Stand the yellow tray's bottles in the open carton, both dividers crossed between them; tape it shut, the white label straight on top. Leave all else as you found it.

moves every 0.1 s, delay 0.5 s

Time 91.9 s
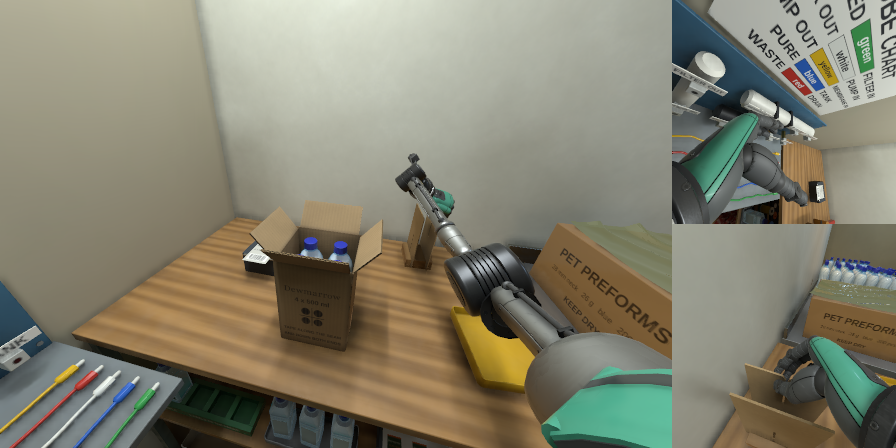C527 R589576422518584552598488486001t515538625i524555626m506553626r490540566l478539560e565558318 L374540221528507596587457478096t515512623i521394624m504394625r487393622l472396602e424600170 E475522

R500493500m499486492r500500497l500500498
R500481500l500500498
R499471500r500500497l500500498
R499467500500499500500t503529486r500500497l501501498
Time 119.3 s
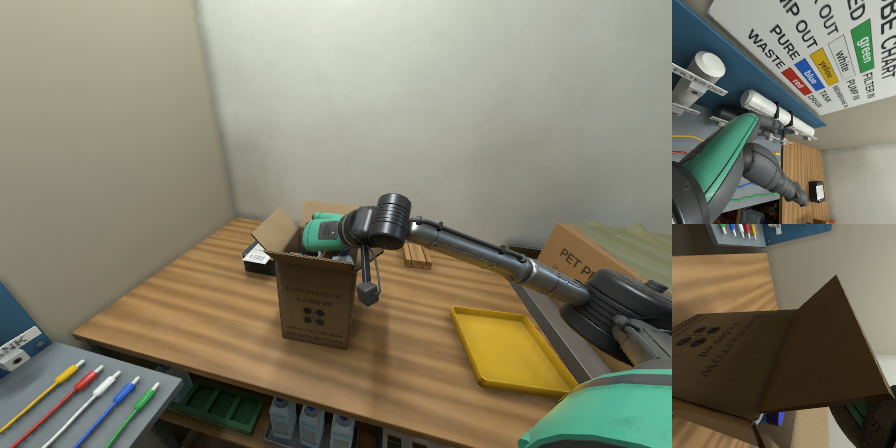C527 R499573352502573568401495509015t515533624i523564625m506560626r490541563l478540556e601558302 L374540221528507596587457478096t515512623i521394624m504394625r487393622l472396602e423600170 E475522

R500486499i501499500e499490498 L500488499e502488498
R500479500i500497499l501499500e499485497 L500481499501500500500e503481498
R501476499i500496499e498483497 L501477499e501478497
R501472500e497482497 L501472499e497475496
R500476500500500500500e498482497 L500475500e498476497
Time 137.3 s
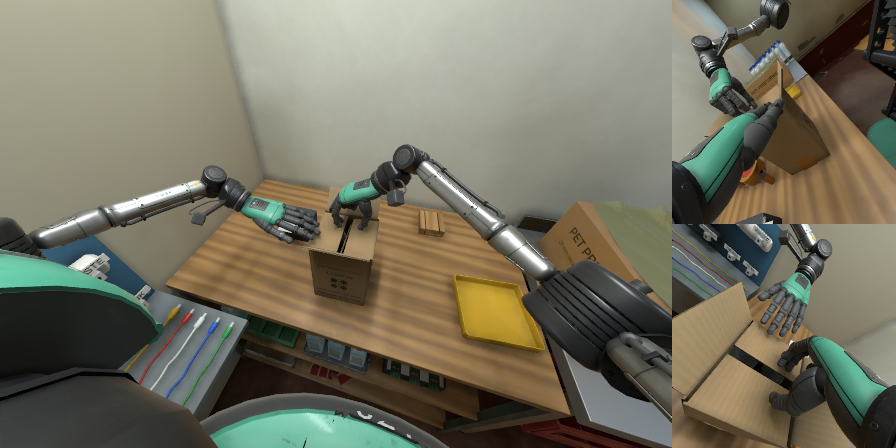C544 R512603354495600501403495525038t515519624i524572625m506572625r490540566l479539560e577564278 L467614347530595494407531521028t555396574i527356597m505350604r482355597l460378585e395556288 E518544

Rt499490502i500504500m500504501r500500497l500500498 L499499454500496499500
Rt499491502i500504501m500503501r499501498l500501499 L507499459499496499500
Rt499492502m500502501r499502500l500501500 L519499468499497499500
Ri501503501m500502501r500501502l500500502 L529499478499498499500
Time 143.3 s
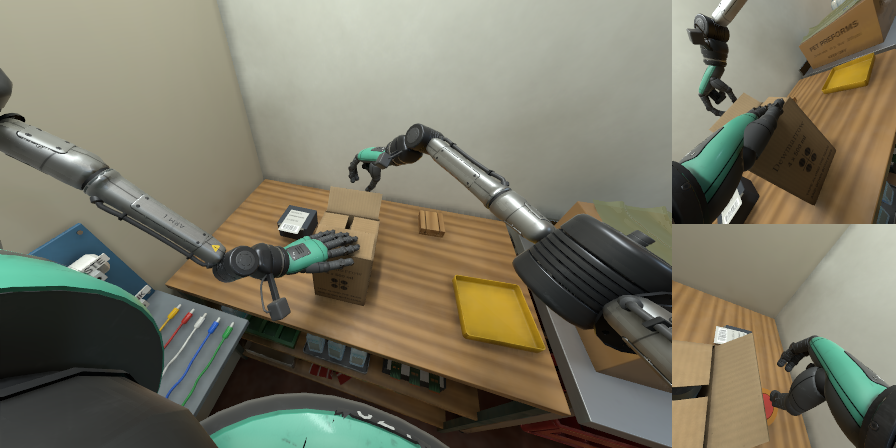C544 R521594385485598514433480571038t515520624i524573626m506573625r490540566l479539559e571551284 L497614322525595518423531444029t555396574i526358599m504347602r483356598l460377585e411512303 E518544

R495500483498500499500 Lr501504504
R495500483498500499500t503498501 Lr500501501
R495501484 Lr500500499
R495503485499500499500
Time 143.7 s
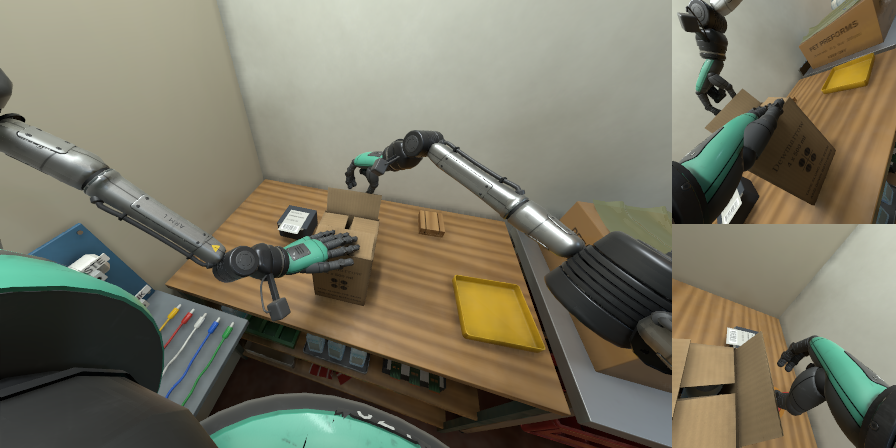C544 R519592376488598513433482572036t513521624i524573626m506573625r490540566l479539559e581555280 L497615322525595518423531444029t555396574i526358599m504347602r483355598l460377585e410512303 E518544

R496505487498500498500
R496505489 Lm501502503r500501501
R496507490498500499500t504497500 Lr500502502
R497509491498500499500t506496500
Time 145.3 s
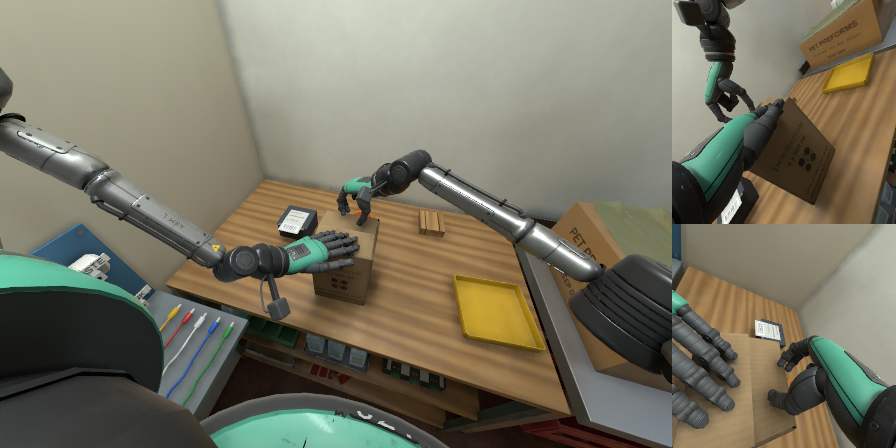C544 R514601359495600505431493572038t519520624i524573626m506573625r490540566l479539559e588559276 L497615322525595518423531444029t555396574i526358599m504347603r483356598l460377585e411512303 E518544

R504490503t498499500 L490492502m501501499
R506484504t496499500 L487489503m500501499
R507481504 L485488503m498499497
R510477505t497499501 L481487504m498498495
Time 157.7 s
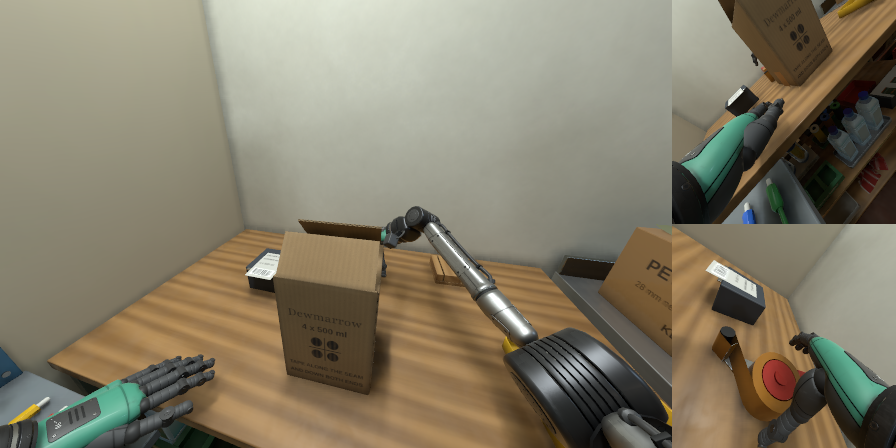C523 R520594388481597515425476562096t515473614i521621614m504622616r487622611l472618592e569567288 L437608291518597518442525422029t555396574i527357597m504347602r483355597l460377585e382515206 E501514

hold
Rt500500501m500499501r500501500l500499501
Rt500504503i500496503m500494504r500497503l500495505
Rt500505503
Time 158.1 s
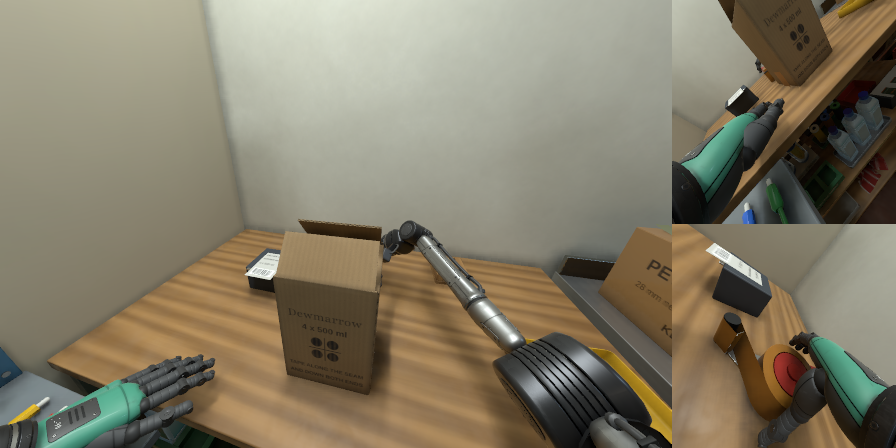C523 R519602389481597516426476562096t515473614i521621614m504622616r487622612l472618592e566569288 L437608291518597518442525422029t555396574i527357597m504347602r483355597l460377585e382515206 E501514

Ri500496503m500494503r500495504l500495504
Ri500496503m500495503r500495503l500495504
Rt500497498i500496503m500495503r500495503l500496503
Rt500496497i500495503m500496503r500495503l500495503
Ri500494504m500495503r500496503l500495503
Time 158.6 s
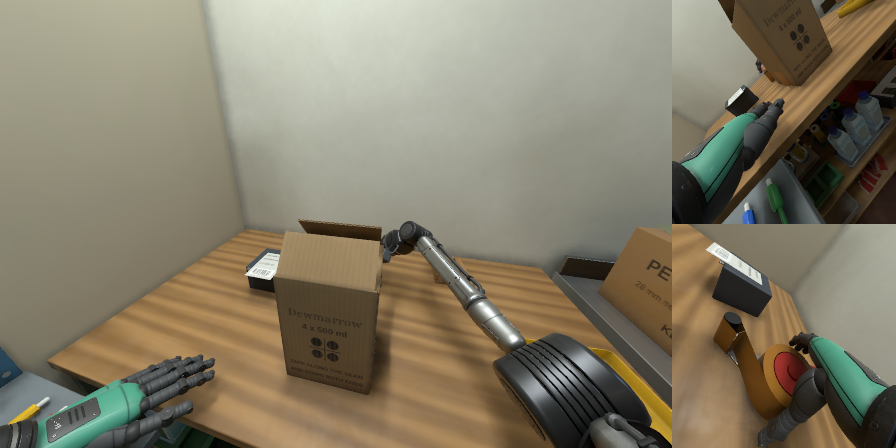C523 R519602389481597516426475562096t515475616i521619616m504618618r487621613l471615594e566569288 L437608291518597518442525422029t555396574i527357597m504347602r483355597l460377585e382515206 E501514

Rt500498499i500499500m500495503r500496503l500496503
Rm500495502r500495503l500497502
Rm500495501r500494502
Rt500501501i500498501m500499500r500494501l501498501
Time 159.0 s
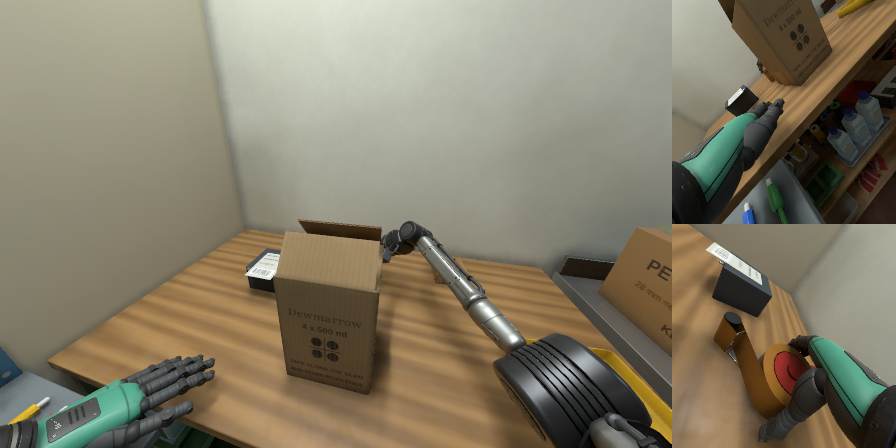C523 R519602389481597516426475562096t515476616i521614619m504612622r487615617l472609599e566569288 L437608291518597518442525422029t555396574i527357597m504347602r483355597l460377585e382515206 E501514

Rt500508504i500494503m500497501
Rt501518507i500489504m500494501
Rt501528508i500483505m500491501
Ri499484504m500490501
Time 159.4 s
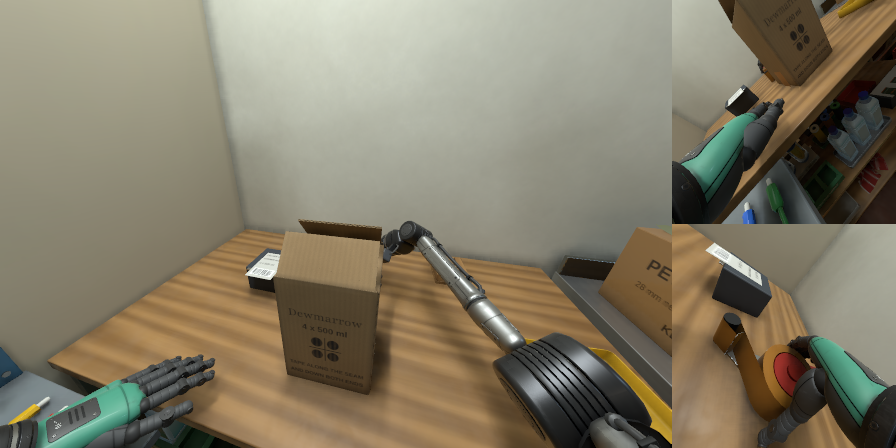C523 R519602390481597516426475562096t515474615i521613620m504607625r488609621l472604602e566569288 L437608291518597518442525422029t555396574i527357597m504347602r483355597l460377585e382515206 E501514

Rt499519504i499480506m500485501r500497500l500498501 L500500500
Rt497520503i499478506m500484500r500495500l500497502
Rt497521503i499477506
Rt496522503m501486500r500495501
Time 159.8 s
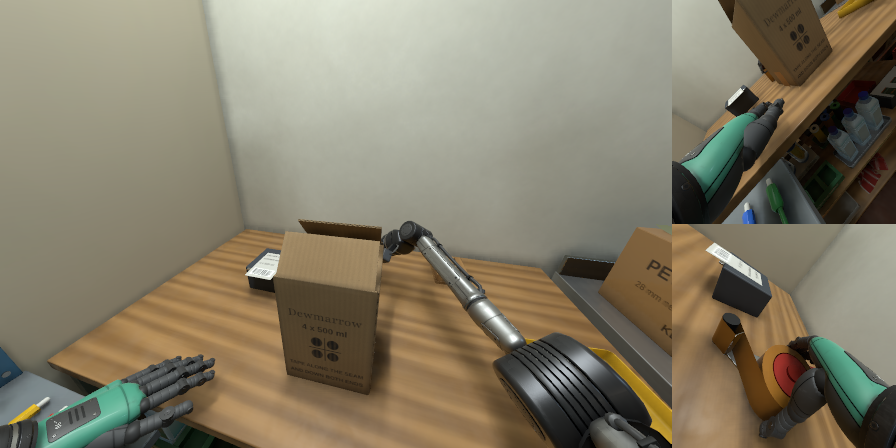C523 R519602390481597516426475562096t515485620i521609622m504605626r488604621l472603603e566569288 L437608291518597518442525422029t555396574i527357597m504347602r483355597l460377585e382515206 E501514

R500497500
R500490500
R499479500t495520502m502485500r501495501
R499469500
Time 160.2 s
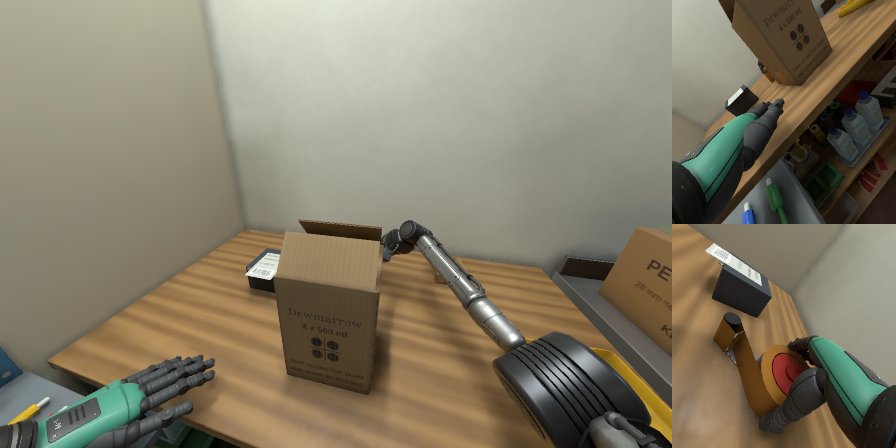C523 R519602390481597516426475563096t517487621i521609623m503603626r487602621l472601604e566569288 L437608291518597518442525422029t555396574i527357597m504347602r483355597l460377585e382515206 E501514

R500463499
R500462499
R500472499t494519502
hold
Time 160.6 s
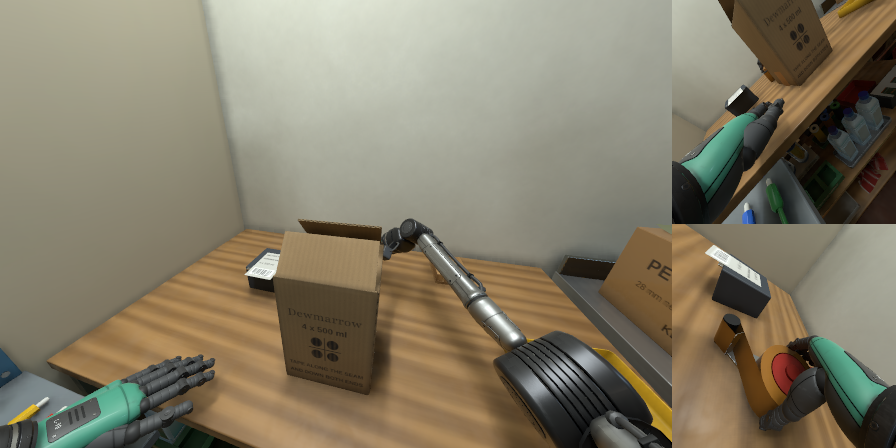C524 R519600389481597515426476563096t517487622i521609622m503604626r487602621l472600605e566569288 L437608291518597518442525422029t555396574i527357597m504347602r483355597l460377585e382515206 E501514

R500496500
R500498500t494517501
hold
hold
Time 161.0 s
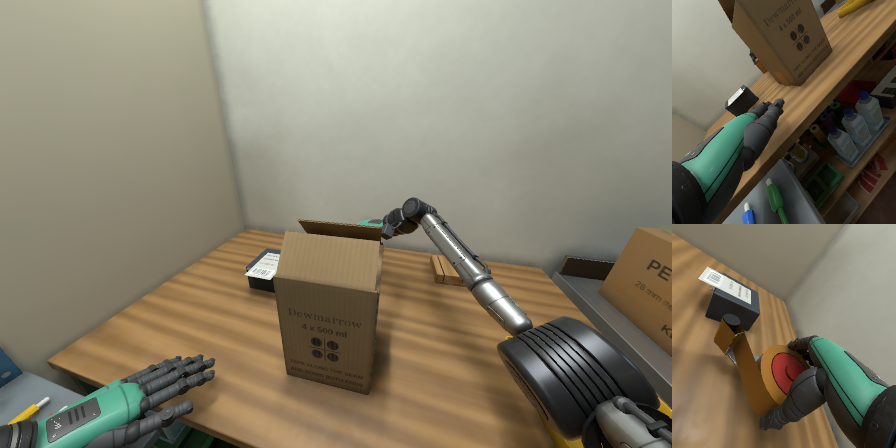C523 R519586389481597516426476563096t516488623i522610622m504605625r487602621l472600605e567564290 L437608291518597518442525422029t555396574i527357597m504347602r483355597l460377585e382515206 E501514

R500497499 L500499499
R500490499t494516501m502482501r502493502e501491499 L500493499e500495499
R500481499501500500500e499479497 L500485499e499487499
R500472498e496468496 L500477499501500500500e498479499
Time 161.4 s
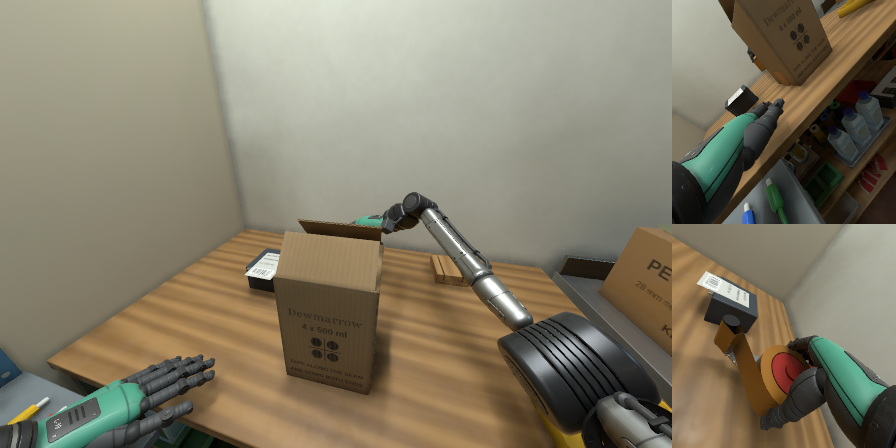C523 R519585389482597516426476563096t515488623i522610622m504605625r487603621l472600605e567563290 L437608291518597518442525422029t555396574i527357597m504347602r483355597l460377585e382515206 E501514

R500470497e493464496 L500472499e499475499
R500473498e492465496 L500474499e499476500
R500477500t495515501i497475506e492466496 L500478499e498478501
R500480500e492467496 L500480500e498480502
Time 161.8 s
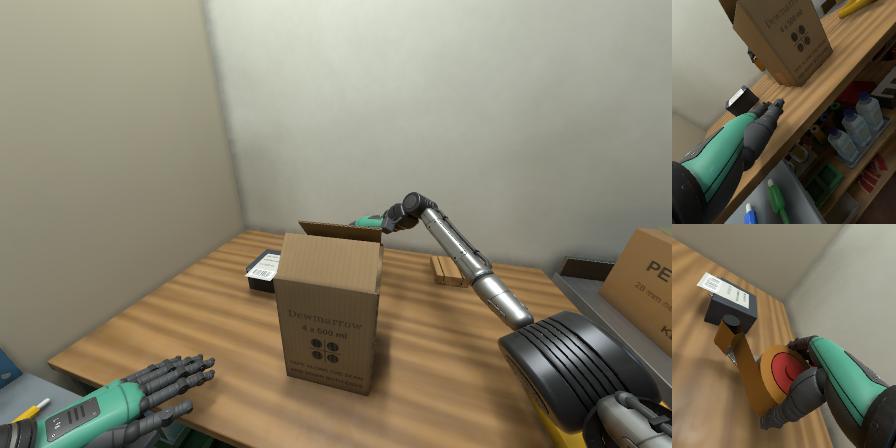C523 R519584390482597516426476563096t515488623i522610622m504605625r488603621l472600605e567563290 L437607291518597518442525422029t555396574i527357597m504347602r483355597l460377585e383516206 E501514

R500479500e491465496 L500480500e498479502
R500481500e489463496 L500481499e498480503
R500485500t496515501i497473506e486460497 L500485499e496484504
R500494499e487470499 L500493500499500500500e497492503
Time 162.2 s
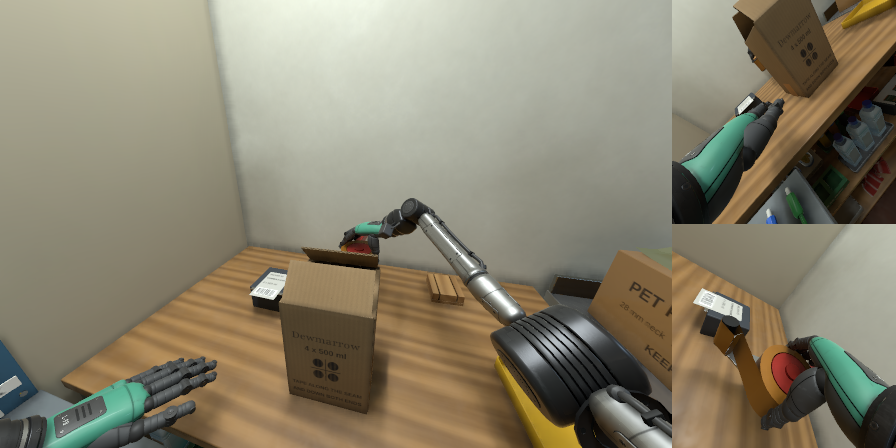C521 R519583395481597516426475562096t515488623i522610622m504605626r488603621l472600605e565560294 L437608296518597519442526422029t555396574i527357597m504347602r483355597l460377585e382517211 E501514

Re493487499 Le499498502
R500502500e499499502
Re501500502
Re500500501
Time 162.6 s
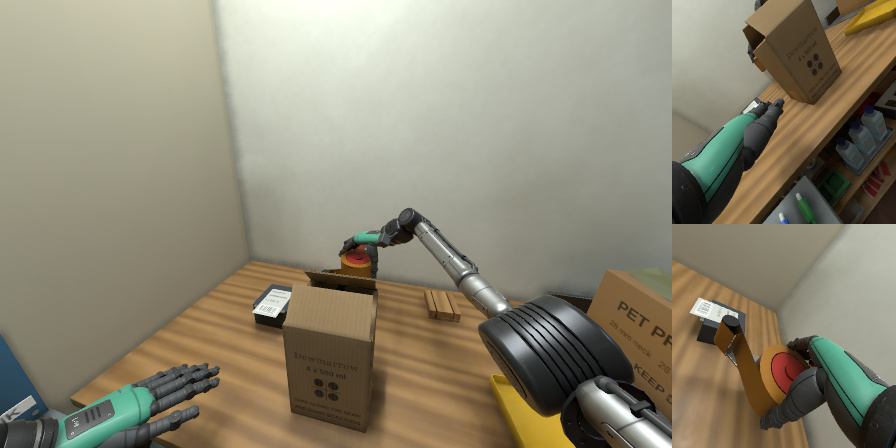C518 R519586399481597516426475562096t516488623i522610622m504605626r488603622l472600605e561556297 L437610301518597519443526422029t555396574i527357597m504347602r483355597l460377585e381519216 E501514

R500496499500500500500e500499501
Re500499501
L500499499
R500494500e499495500 L500496500
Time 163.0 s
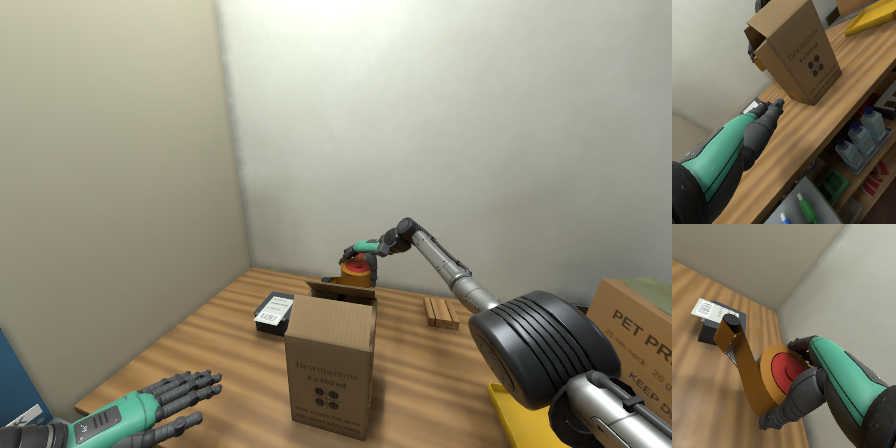C518 R519590400481597516426476562096t517488623i522610622m504604626r488602622l472600605e557552297 L437613302518597517443525422029t555396574i527357597m504347602r483355597l460377585e380520219 E501514

R500491500e496485498 L500493499
R500490499e492479499 L500493499
R500495499e496489498
Rt494517502i497474506e500499499
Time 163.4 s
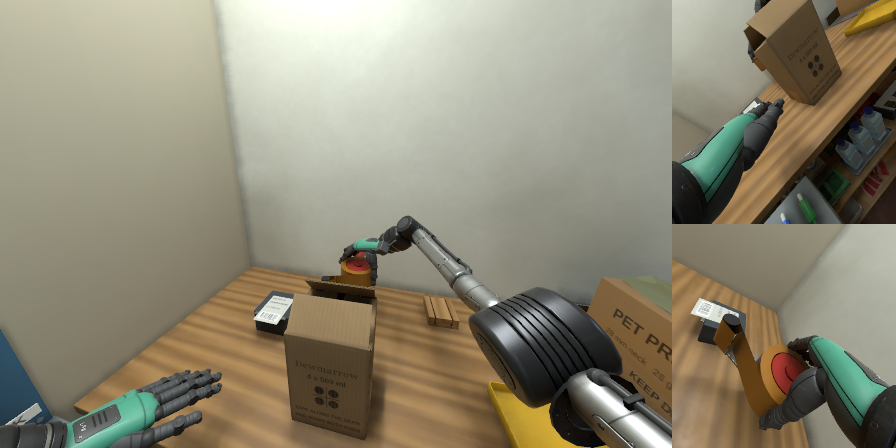C518 R519589400482597516426476563096t517488623i522610622m504604626r488602622l472600605e557551297 L437613302518597518443525422029t555396574i527357597m504347602r483355597l460377585e380520218 E501514

R501500500
hold
hold
E500504
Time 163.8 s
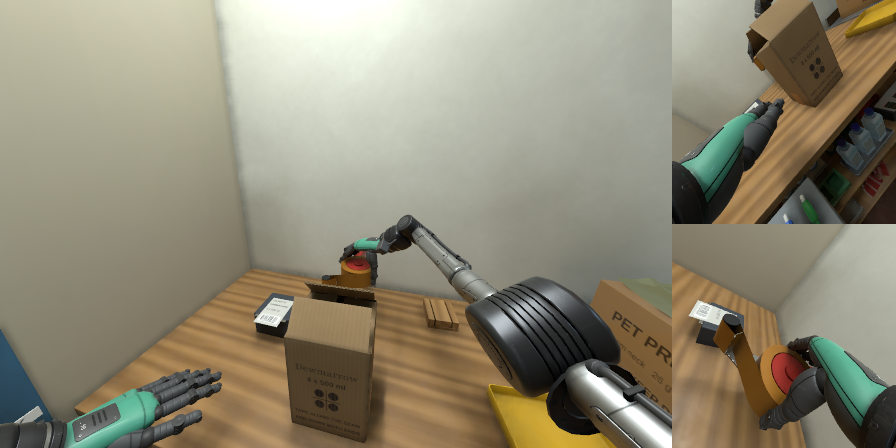C518 R519589401481597516426476563096t517488622i522610622m504604626r488602622l472600605e555548298 L437612302518597518443525422029t555396574i527357597m504347602r483355597l460377585e380520219 E501514

E500521
E501545
E502561
E502556
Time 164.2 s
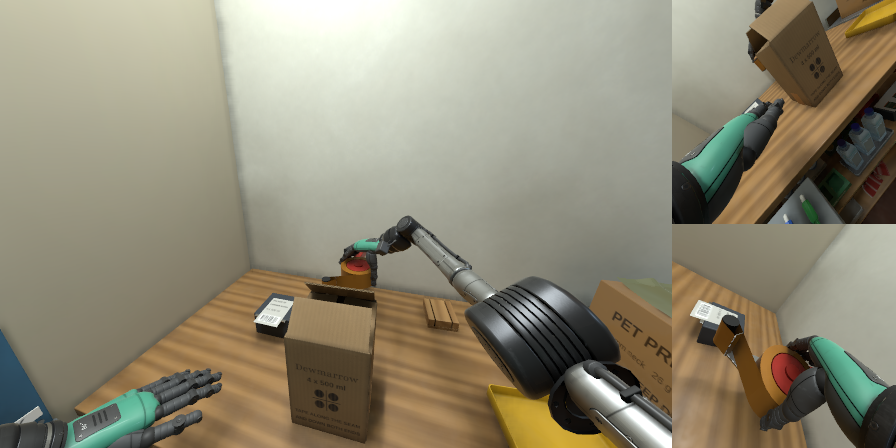C518 R519589401482597516426476562096t516487622i522610622m504604626r488602622l472600605e556548297 L437612302518597517443525422029t555396574i527357597m504347602r483355597l460377585e380520218 E501514

hold
hold
hold
hold
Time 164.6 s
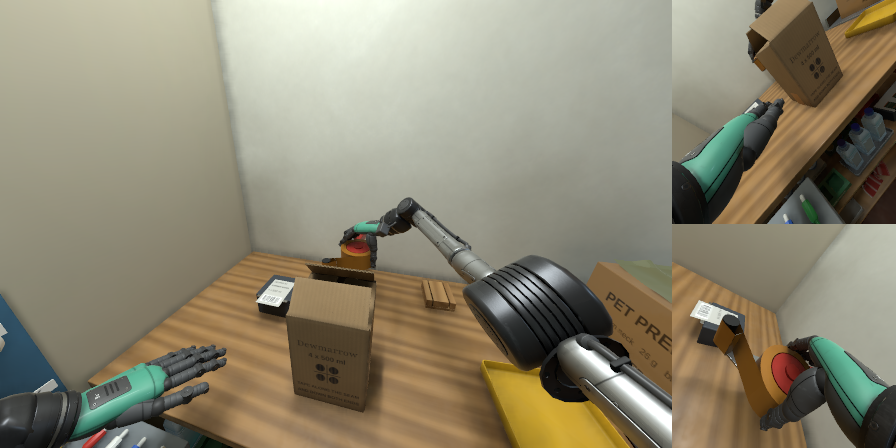C524 R519587401482597516426476563096t516487622i522610622m504605626r488603622l472600605e556545298 L438610303518597518442525422029t555396574i527357597m504347602r483355597l460377585e380517219 E501520

hold
hold
hold
hold
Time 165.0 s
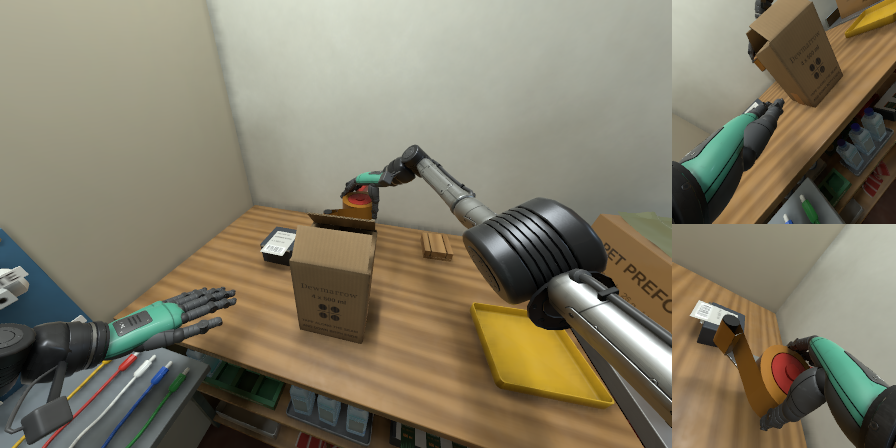C533 R520583402482597516426476563096t516487622i522610622m504605626r488603622l472600605e556541298 L438606304518597517442525422029t555396574i527357597m504347602r483355597l460377585e380513221 E501529

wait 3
Le498505496
hold
hold
Rt496517502i496474506m502483501 Le498506496
hold
Le498509494
Re499500500 Le498511492
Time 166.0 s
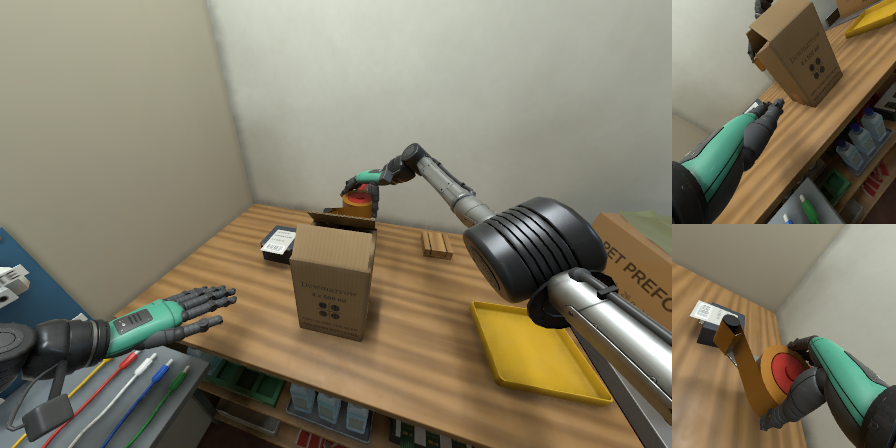C533 R520583402482597516426476563096t516487622i522610622m504605626r488603622l472600605e556541298 L438606304518597517442525423029t555396574i527357597m504347602r483355597l460377585e380514220 E501529

L500499499e497513491
Le497514490
Le498516490
Le498518489
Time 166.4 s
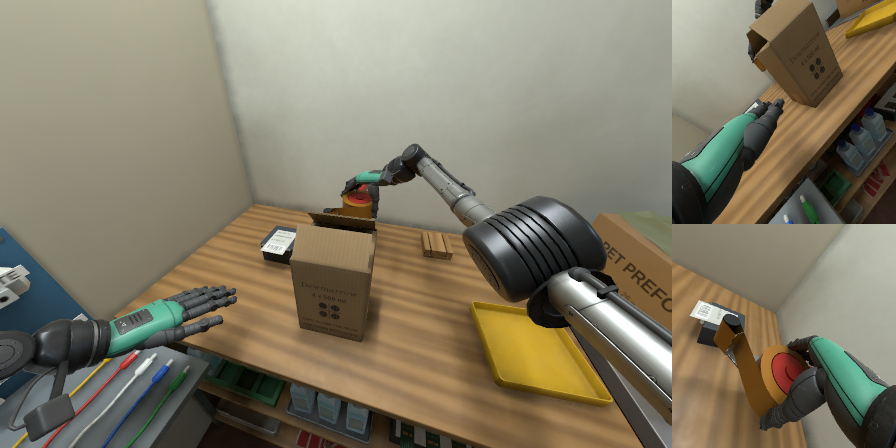C533 R520583402482597516426476563096t516488623i521611622m504605626r488603622l472600605e556541298 L438606304518597517442525423029t555396574i527357597m504347602r483355597l460377585e379516219 E501529

Le498519489
Le499519490
Le499519489
L500500498500499499500e500520489
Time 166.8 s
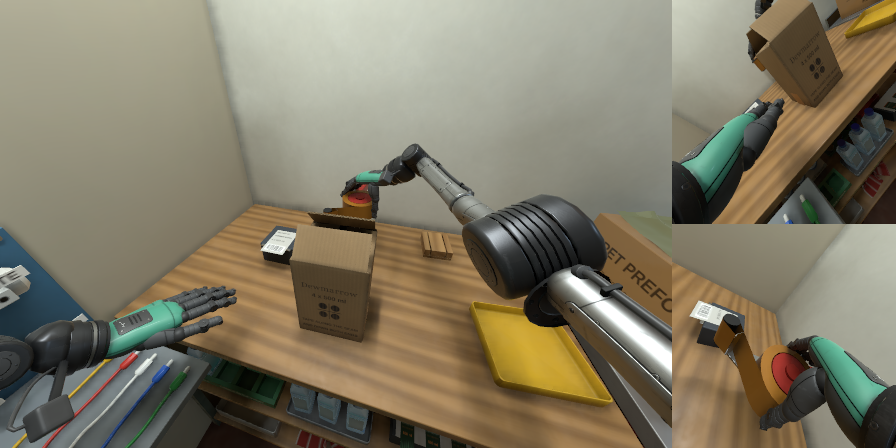C533 R520583402482597516426476563096t516488623i521611622m504605626r487603622l472600605e556540298 L438606304518597517442525423029t555396574i527357597m504347602r483355597l460377585e378522215 E501529

L500500499e501521489
Ri497472506r502494501 Le502522490
Le503523490
Le504524490
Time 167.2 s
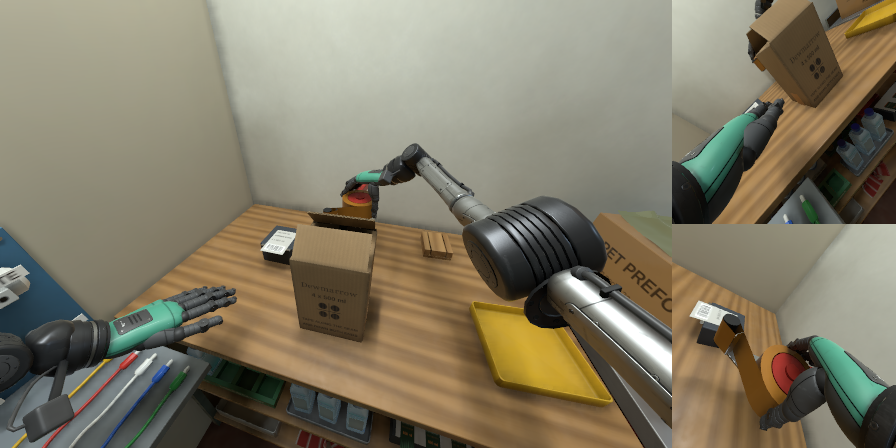C533 R520583402482597516426476563096t516488623i521611622m504605626r487603622l472600605e556541298 L438606304517597517441524423029t555396574i527357597m504347602r483355597l460377585e378529211 E501529

Ri497474506e500500500 L501499499e505525490
Le505522492
hold
hold
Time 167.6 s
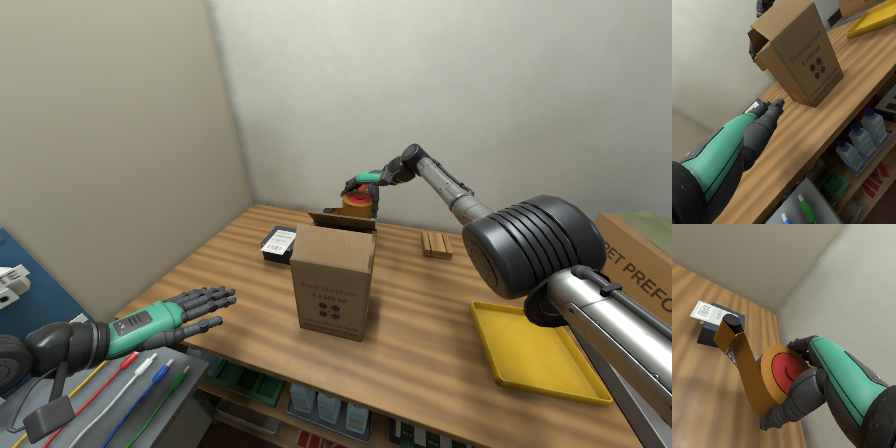C533 R520583402482597516426476563096t516488623i521611622m504605626r487603622l472600605e556540298 L438606304518597517442525422029t555396574i527357597m504347602r483355597l460377585e378538206 E501529

hold
hold
Lt501500500
Lt514512507i499506507m500504504r500501501
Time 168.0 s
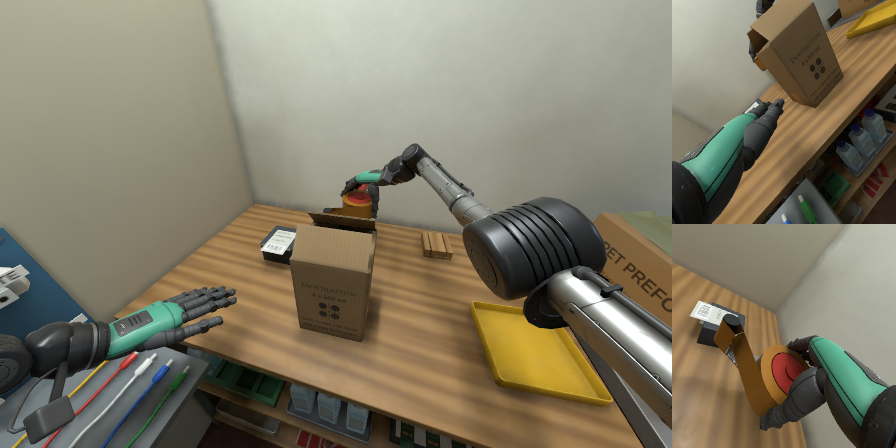C533 R520583402482597516426476563096t516488623i521610622m504605626r488603622l472600605e556541298 L438606304517597518442524422029t555396574i527357597m504347602r483355597l460377585e380548203 E501529

Lt523538524i497514514m500515513r501508508l501502502
Ri497473506 Lt510568541i495528522m500527518r503519516l505507508
Lt472588544i496528519m500537518r504526519l507509510
Lt441582528m500530511r504529516l510516514
Lt451548511i499512506m500520505l507512510
Lt475526498r501511504
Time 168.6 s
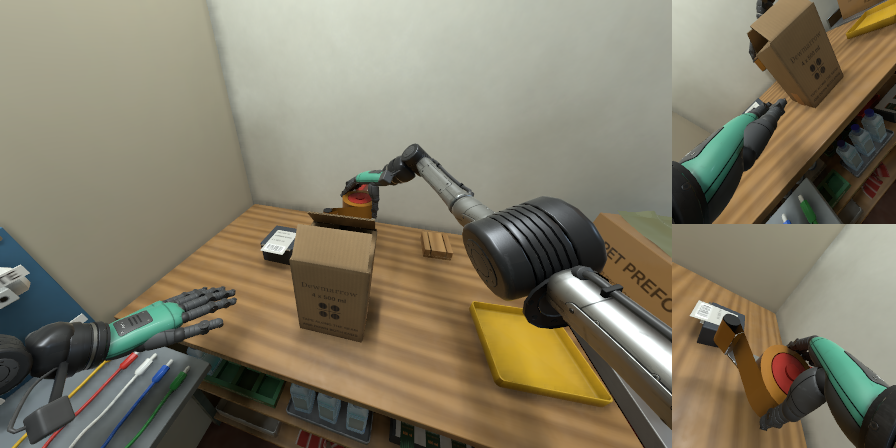C533 R520583402482597516426476563096t516488623i521610622m504605626r488603622l472600605e556541298 L438606304517597518442524422032t563402578i526360601m504349604r483355598l460377585e380549202 E501529

Lt488510497r500504501l502503502
R500495499e505507500 L500498500499501499500t493499499i500504501m500505500r500506500l501503502
R498486494501498502500e516523500 L501494503497502496500i500505501m500505500r500506500l501503502
R497479490501495504500e521525497 L502490507495502493500m500505500r500505500
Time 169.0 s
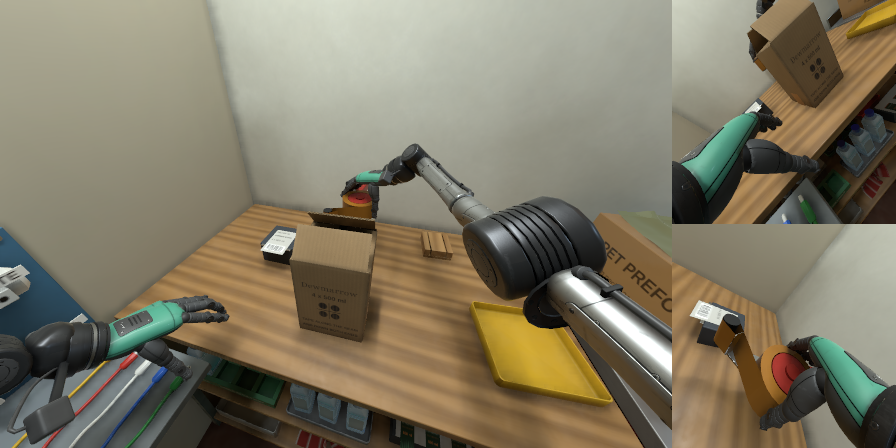C533 R520583402482597516426476563096t516488623i521610622m504605626r488603622l472600605e556541298 L438606304517597518442524422093t535496626i522389622m504388625r487386619l469390598e380549202 E501529

R497475487502494505500e518518498 L503488508494503492500t499497501i500497499m499500500r500503500
R496471485502494505500e515513498 L503486509493504491500t499492501i500498499m500501500
R493461481502492507500 L504481512491505488500t499500500i500497498m500502500
R492458478502490508500 L504480513489505486500t500496501i500496499m500502500e493491529
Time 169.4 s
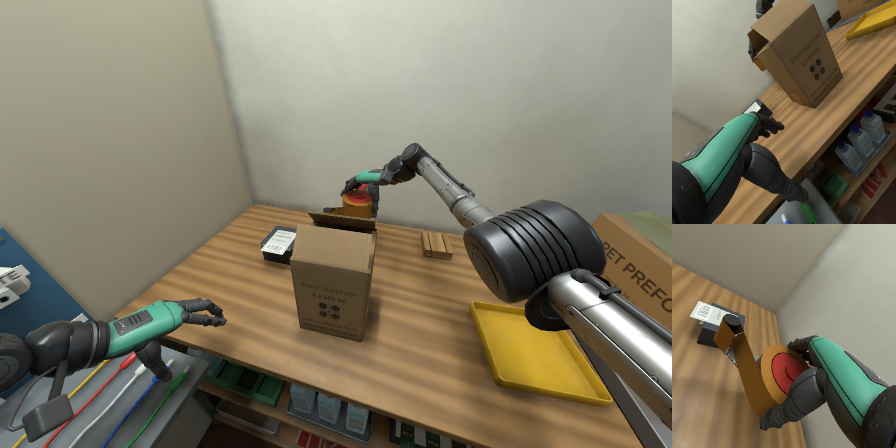C533 R520582402482597516426476563096t516488623i521610622m504605626r488603622l472600605e557542298 L438606304519597516441524423096t516508624i521398626m504396625r488396621l472398604e380549203 E501529

R492456478502490509500 L505478514489506486500t500505499i500496498m500502500
R492455478502490509500 L505479514489506486500
R492455477502489508500i498472506m502483500r502495501 L505478514489505485500i500500499
R492455477502489508500 L505479514488505485500
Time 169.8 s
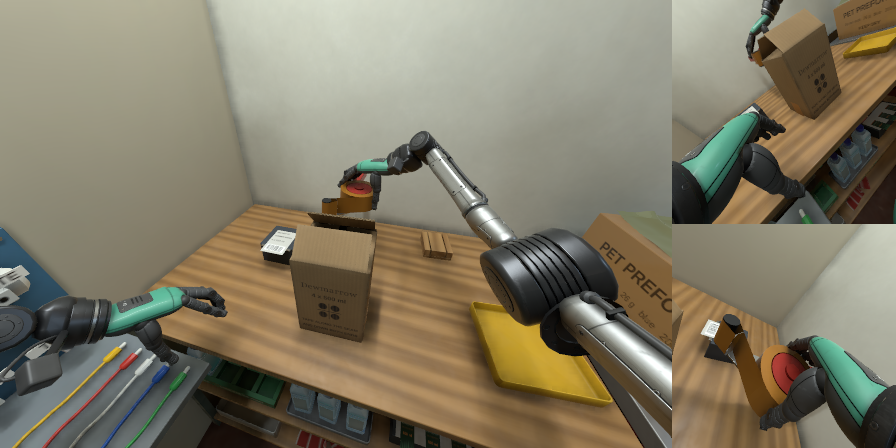C533 R518573397475595516423470557096t516488623i521610622m504605626r488603622l472600605e564551297 L439601307529595508441524423088t515503625i521402627m504398625r488400621l472400605e378549209 E501529

R492455478502490509500 L506479514489506485500
R492456478502490509500 L506479514489506486500
R492455478503490509500 L506480514488505486500
R492456478502490509500 L506480514488505486500
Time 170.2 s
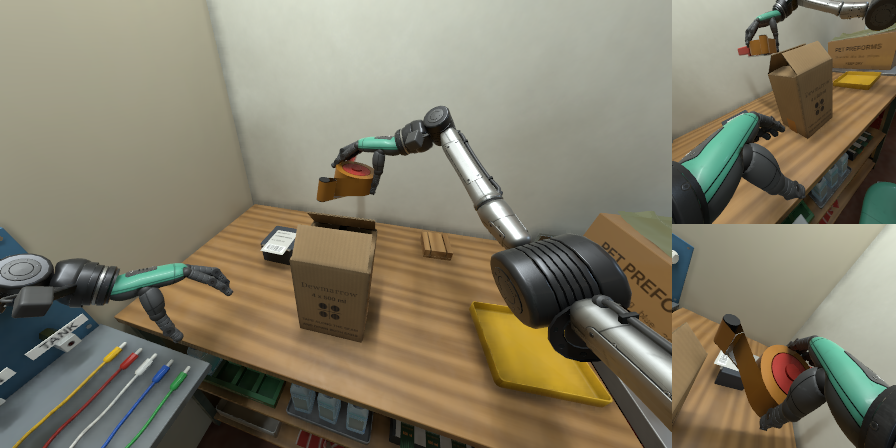C533 R514553386460590514420458543096t516488623i521610622m504605626r488603622l472600605e568552296 L442591313550586487439523424089t515505624i521401625m504401625r488400621l472400605e376545222 E501529

R491457478502489508500 L505480513489506485500
R491457477502489508500 L505480513489506485500
R491458476502489509500 L506481513488505486500
R490461473503489510500 L507480513488505486500
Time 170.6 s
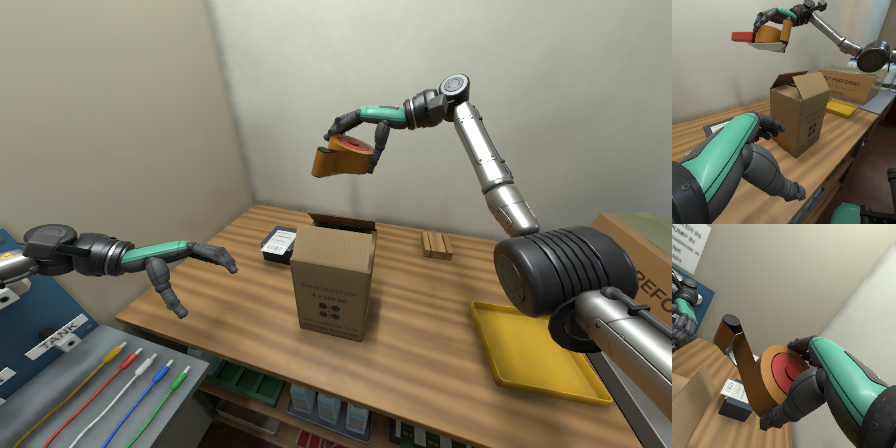C533 R510535377447584510421447530096t516488623i522610622m504605626r488603622l472600605e568549297 L445582319564570469438524425090t515506624i521401625m504401625r488400621l472400605e376540236 E501529

R489465470503488510500 L507480513489506486500
R487472467503487511500e494506500 L507481513489506486500
R485480463503487511500e497515500 L507481513488506486500
R484491461503487511500e503524498 L507481513488505485500
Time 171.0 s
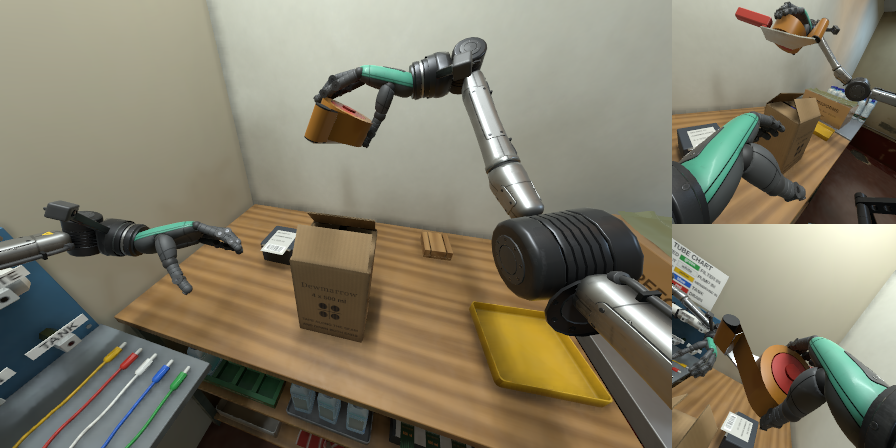C533 R506517368437577503424437516096t516488623i522610622m504605626r488603622l472600605e565543298 L448573324574548453437524426090t515506624i521401625m504401625r488400621l472400605e379536249 E501529

R484500459503487511500e509529496 L507480512489505485500
R484511459502487510500e512533493 L507481512489506486500
R484518461502488510500e515532492 L507481512488506486500
R484522463502489509500e517530490 L507481511488506486500
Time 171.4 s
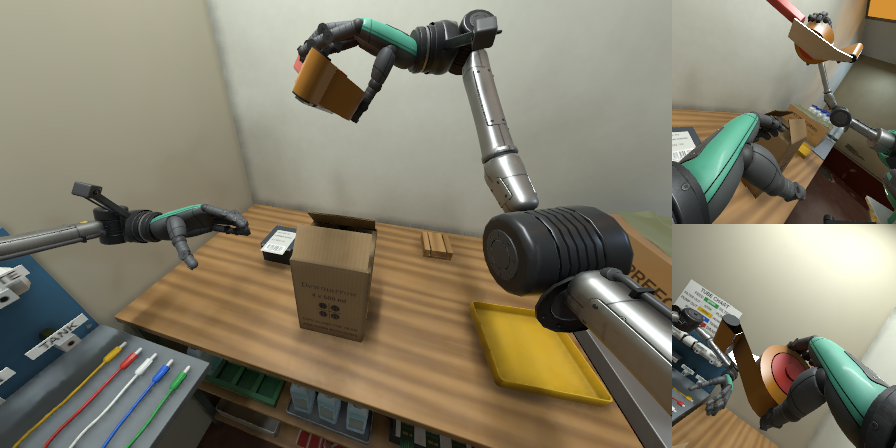C533 R501503354426567494433426500096t516488623i522610622m504605626r488603622l472600605e562541298 L451564329577524440436525427090t515506624i521401625m504401625r488400621l472400605e384536261 E501529

R485525464502490508500e517528489 L507482510488505486500
R484526464501490508500e511528488 L507482508488505485500
R484527465501490508500e501530487 L506482507488506485500
R484528465502490508500e493532486 L505483506489506486500
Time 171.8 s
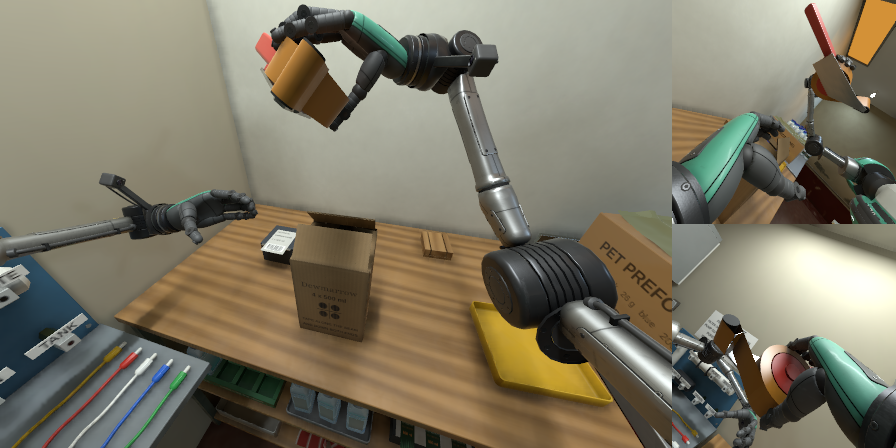C533 R493504337419556482446417486096t516487623i522610622m504605626r488603622l472600605e565553297 L453555335573497432435526428090t515506624i521401625m504401625r488400621l472400605e391538271 E501529

R484527465502490508500e489532485 L505483504489506486500
R488520472502492506500 L504483502488506486500
R494509486501496503500 L504484500488506486500
L504484499488505486500
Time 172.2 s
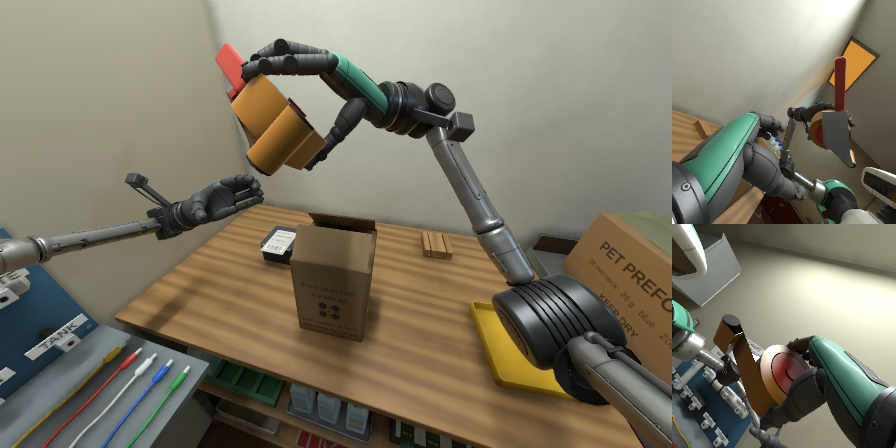C533 R487514321416546471460412476096t516487623i522610622m504605626r488603622l472600605e571565292 L456546339564470430435527429090t515506624i521401625m504401625r488400621l472400605e396541277 E501529

L504484498488505486500
R501499500 L502485496488506486500
L501485494489506485500
L501486493489505485500e496500496
